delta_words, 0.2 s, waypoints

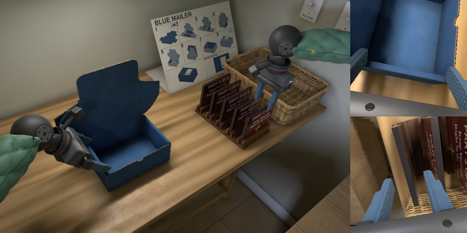R 328 577 729, 0 100 0, -63 0 78, 43. L -180 651 539, 51 76 39, 60 0 -80, 110. Base. Camera 751, 5 67 74, 100 -7 0

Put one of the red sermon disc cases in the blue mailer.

R right 1 down 35 near 1 ccw 1 close 40 L right 3 down 8 away 2 tipaway 0 B500500500
